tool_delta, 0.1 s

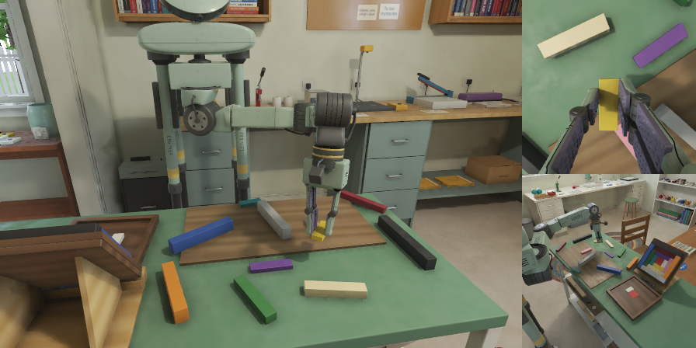R 126 355 584, -6 99 -14, -89 1 45, 24. Camera 450, 0 37 93, 100 1 0

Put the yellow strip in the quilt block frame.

R527560502496500514494
